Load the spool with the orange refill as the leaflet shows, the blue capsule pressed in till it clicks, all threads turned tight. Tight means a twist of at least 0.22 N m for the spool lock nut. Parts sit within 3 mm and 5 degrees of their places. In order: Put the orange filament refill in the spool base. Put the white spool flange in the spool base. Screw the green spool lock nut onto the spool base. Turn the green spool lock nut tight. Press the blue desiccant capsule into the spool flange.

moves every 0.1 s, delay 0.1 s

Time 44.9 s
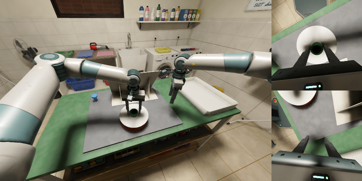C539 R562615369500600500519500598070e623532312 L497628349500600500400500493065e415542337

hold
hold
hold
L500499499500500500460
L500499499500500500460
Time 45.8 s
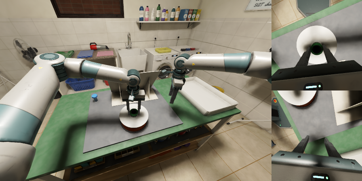C539 R562615369500600500519500598070e623532312 L497628349500600500400500494055e415542337

L499499499500553500500
L499499499500564500500
L499499499500567500500
L499500499500569500500
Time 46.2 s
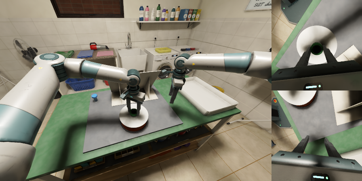C539 R562614369500600500519500598070e623532311 L497628349500600500425500566055e414543337

L499500499500569500500e500506501
L499500499500569500500
L499500499500569500500
L499500499500569500500
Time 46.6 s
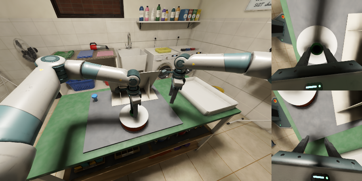C539 R562615369500600500519500598070e623532312 L497628349500600500496500600055e414545337

L499500499500569500500e501506501
L500500499500569500500
L500500499500569500500
L499500499500569500500e500503500
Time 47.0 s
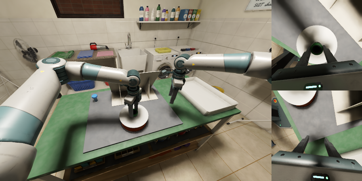C539 R562615369500600500519500598070e623532312 L497629349500600500569500572055e414547337

L499500499500569500500
L499500499500569500500
L499500499500569500500
L499500498500569500500
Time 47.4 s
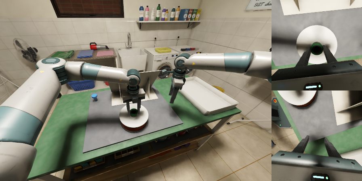C539 R562614369500600500519500598070e623532311 L497628349500600500600500499055e414547337

L499500498500569500500e502504501
L499500498500569500500
L499500499500569500500
L499500499500569500500
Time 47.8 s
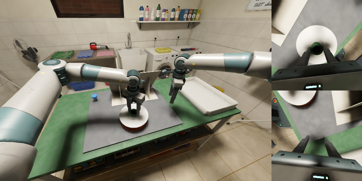C539 R562615369500600500519500598070e623532311 L497629349500600500576500434055e413549337

L499500499500557500500e500501500
L499500499500535500500
hold
hold
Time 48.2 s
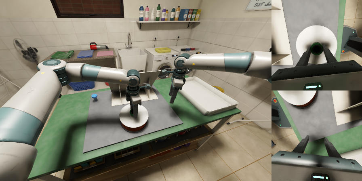C539 R562614369500600500519500598070e623532312 L497628349500600500534500406055e413549337

hold
hold
L499499499500500500510
hold
hold
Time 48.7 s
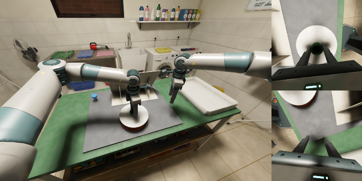C539 R562614369500600500519500598070e623532311 L497628349500600500534500406065e414549337

hold
L500499499500497500500
L500499499500477500500
L500499499500455500500
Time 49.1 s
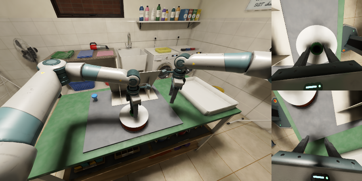C539 R562614369500600500519500598070e623532311 L497628349500600500541500409065e414549337

L500499499500438500500
L500500499500432500500
L499500499500430500500
L499499499500429500500e500497500
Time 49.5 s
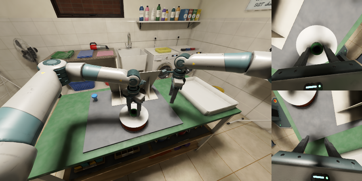C539 R562614369500600500519500598070e623532311 L497629349500600500596500471065e414549337

L499499499500429500500
L500499498500429500500
L500499498500429500500
L500499499500429500500e501497500
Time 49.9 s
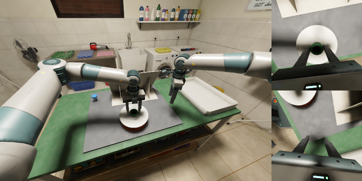C539 R562615369500600500519500598070e623532312 L497629349500600500591500542065e414548337

L499499499501429500500
L499499499501429500500
L499499499500429500500
L500499499500429499500e502497500
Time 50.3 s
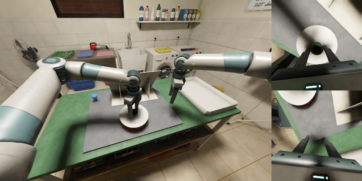C539 R562615369500600500519500598070e623532312 L497629349500600500520500598065e414547337

L500499499500429499500
L500499499500429500500
L499499499500429500500
L499499499500429500500e502496500
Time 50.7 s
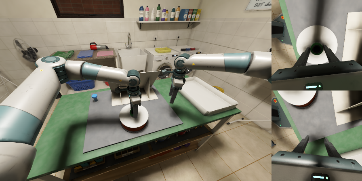C539 R562615369500600500519500598070e623532312 L497629349500600500449500586065e414545337

L499499499500429500500
L499499499500429500500
L500499499500429500500
L500499499500429500500e503495500
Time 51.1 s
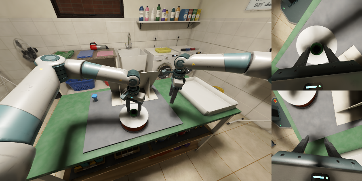C539 R562615369500600500519500598070e623532312 L497629349500600500402500520065e414544337

L500499499500432500500
L499499499500450500500
L499499499500472500500
hold
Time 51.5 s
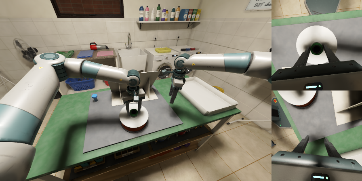C539 R562615369500600500519500598070e623532312 L497629349500600500409500459065e415542337

hold
hold
hold
L500499499501501500460
L500499499501500500460
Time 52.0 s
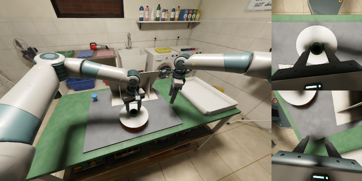C539 R562615369500600500519500598070e623532312 L497629349500600500410500457059e415542337

L500500498500500500460
L499500498500500500490
L499500498500511500490
L499500499500532500490
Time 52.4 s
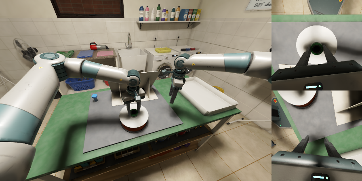C539 R562615369500600500519500598070e623532311 L497629349500600500407500463055e415542337

L499500499500552500500
L500500499500564500500e501506501
L500500499500568500500
L500500498500569500500
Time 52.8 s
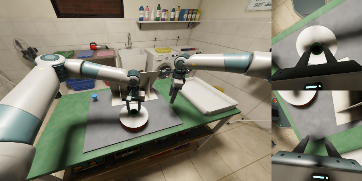C539 R562614369500600500519500598070e623532312 L497629349500600500406500534055e415543337

L500500498500569500500
L500500498500569500500e501505501
L499500498500569500500
L499500498500569500500
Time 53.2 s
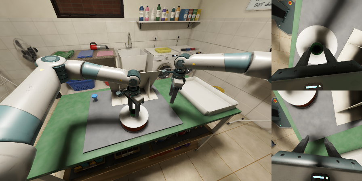C539 R562615369500600500519500598070e623532311 L497629349500600500459500591055e414545337

L499500498500570500500
L499500498500570500500e502506501
L499500498500570500500
L500500498500569500500
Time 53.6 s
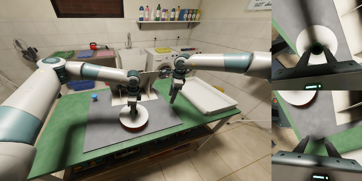C539 R562615369500600500519500598070e623532311 L497629349500600500539500592055e414547337

L500500499500569500500e502505501
L499500499500569500500
L499500499500570500500
L499500499500570500500e499503500
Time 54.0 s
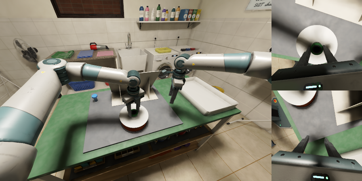C539 R562615369500600500519500598070e623532312 L497629349500600500594500535055e414548337

L499500499500570500500
L499500499500569500500
L499500499500565500500
L499500499500557500500
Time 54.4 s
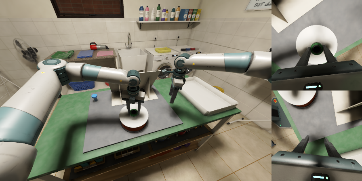C539 R562614369500600500519500598070e623532311 L497629349500600500594500466055e414549337

L499500499500546500500e500501500
L500500499500533500500
L500500499500522500500
hold
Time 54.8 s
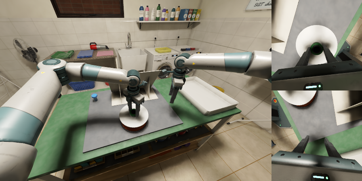C539 R562614369500600500519500598070e623532311 L497629349500600500570500429055e414548337

hold
hold
hold
L499500499500502500513
hold
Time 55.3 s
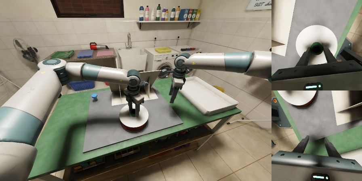C539 R562614369500600500519500598070e623532312 L497629349500600500568500427055e414548337

hold
hold
hold
L500498498
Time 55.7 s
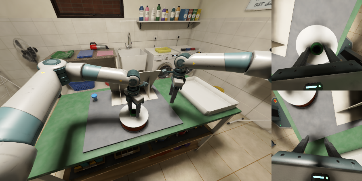C539 R562614369500600500519500598070e623532311 L497629349500600500567500426068e414548337

L500496499
L499491499
L497484500500499500500
L492475501500498500500
L484469503500496500500
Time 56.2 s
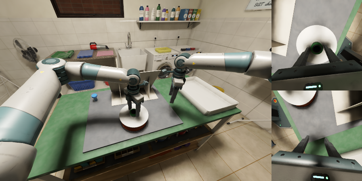C539 R562614369500600500519500598070e623532311 L496626349500600500567500426068e413546337

L471469507500494500500
L458472510500491500500
L443481514500488500500e452493481
L432488517500486500500e445496476
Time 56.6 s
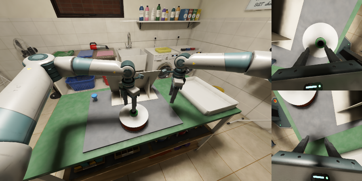C539 R562614369500600500519500598070e623532311 L484615352500600500574500433068e401542332

L426494520500485500500e442501472
L422498521500484500500e444504469
L421499522500483500500
L422499522500483500500
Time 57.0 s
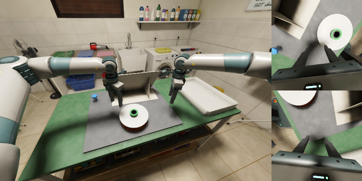C539 R562614369500600500519500598070e623532312 L458615359501600500585499448068e382542321

L424501524500483501500
L427503528500483501500e468508475
L434508535500483501500e480508484
L440512542501483501500e491507493
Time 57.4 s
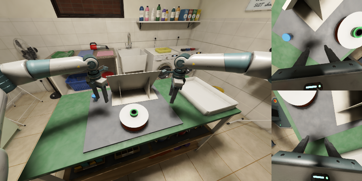C539 R562614369500600500519500598070e623532312 L436615367501600500593499463068e370545311

L449517549501483501500
L456520555501484501500
L464520554501485501500
L471519549501487501500
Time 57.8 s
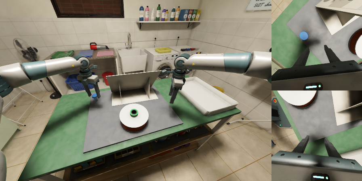C539 R562614370500600500519500598070e623532312 L418621383501600499598499482068e371549313

L479514539501490501500
L486510528501493501500
L493505516
L498502508
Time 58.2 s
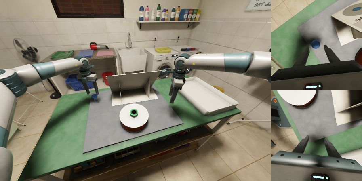C539 R562614369500600500519500598070e623532311 L410626396501600499600499494068e376552318

hold
hold
hold
hold
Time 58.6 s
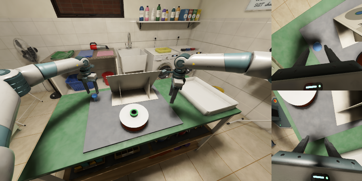C539 R562614369500600500519500598070e623532311 L410627397500600500600500494068e377552318

hold
hold
hold
L501498498
L502498498
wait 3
L501502499
L501505498
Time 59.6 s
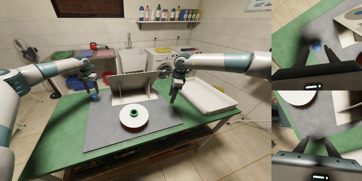C539 R562614369500600500519500598070e623532311 L410627397500600500600500494068e377552318

L501510497
L502514497
L502516498
L501515498
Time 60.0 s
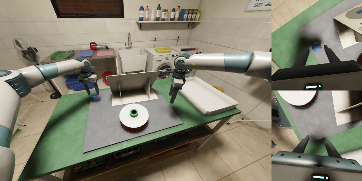C539 R562614369500600500519500598070e623532311 L410631397500600500600500494068e377554318

L501512498
L500508498
hold
hold
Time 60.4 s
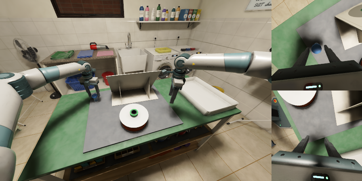C539 R562614369500600500519500598070e623532311 L410635396500600500600500494068e377556318

hold
L501499499501500500460
L501499499500500500460
L501499499500500500460
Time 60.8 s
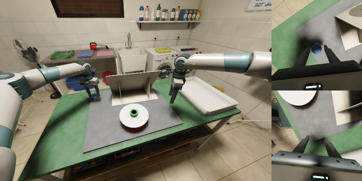C539 R562614369500600500519500598070e623532311 L410635397500600500600500494044e377556318

L501499499500500500490
L501499499500500500490
L501499499500500500490
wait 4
L500498499
L500495499
L501488498
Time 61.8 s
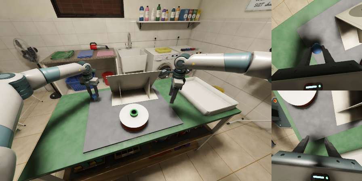C539 R562614369500600500519500598070e623532311 L410635397500600500600500494044e377556319

L501480496
L504471489
L507466480e491481491
L513468467
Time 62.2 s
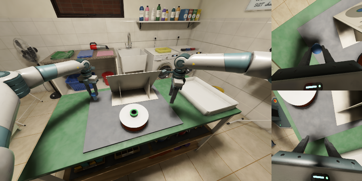C539 R562614369500600500519500598070e623532311 L412627394500600500600500494044e375552316

L519473455
L529481446
L538487443
L550489447
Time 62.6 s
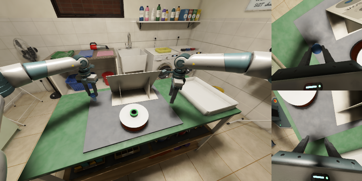C539 R562614369500600500519500598070e624532312 L420620378500600501600500495044e368547310

L560489453
L569487462e523489519
L575486468e534487527
L578484471e542485531
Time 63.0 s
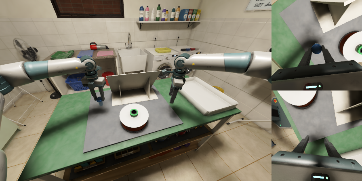C539 R562614369500600500519500598070e623532312 L442616365500600500600500495044e374544315

L579484472e547486532
L579484473e553485532
L578484473
L576486474
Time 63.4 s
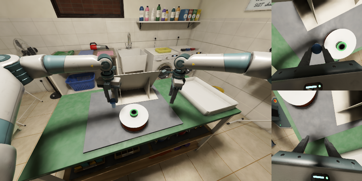C539 R562615369500600500519500598070e623532312 L469611357499600500600501495044e390539325

L572489475
L563494478
L552500482
L536504487e533501511
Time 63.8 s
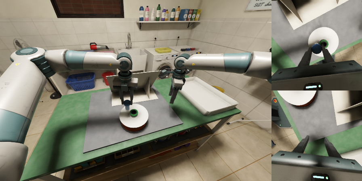C539 R562615369500600500519500598070e623532312 L491609350499600500600501494044e408536333

L523506491e522502507
L511506495e512503504
L505504497e505503502
L501502499
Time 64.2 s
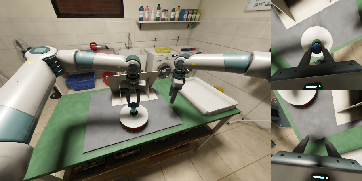C539 R562615369500600500519500598070e623532312 L497611348500600500600500494044e413536335

hold
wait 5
L498500499
hold
hold
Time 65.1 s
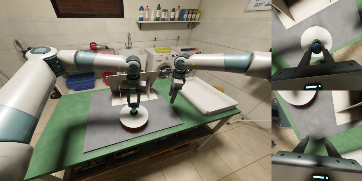C539 R562614369500600500519500598070e623532312 L497611348500600500600500494044e413536335

hold
L499499499
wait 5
L499500499
L499501499
L499504500
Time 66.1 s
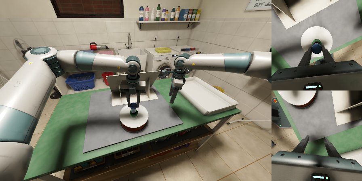C539 R562615369500600500519500598070e623532312 L497612348500600500600500494044e413537335

L499507500
L500512500
L500515500
L500520499
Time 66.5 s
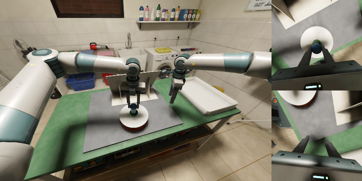C539 R562615369500600500519500598070e623532312 L497615349500600500600500494044e413539336

L499523499
L499523499
L499521499
L499518499
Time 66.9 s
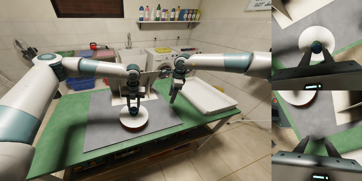C539 R562615369500600500519500598070e623532312 L497623349500600500600500494044e413544336

L499516499
L499513499
L499514499
L499516499
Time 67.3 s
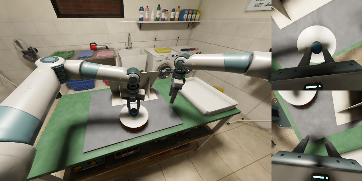C539 R562614370500600500519500598070e623532312 L497626350500600501600500494044e414546338

L499518499
hold
hold
hold
L499512499
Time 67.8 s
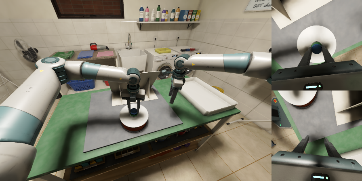C539 R562615370500600500519500598070e623533313 L497626350500600501600500495044e414546338

L499507499
L499502499
L499497499e501496500
L499496498500500500500
hold
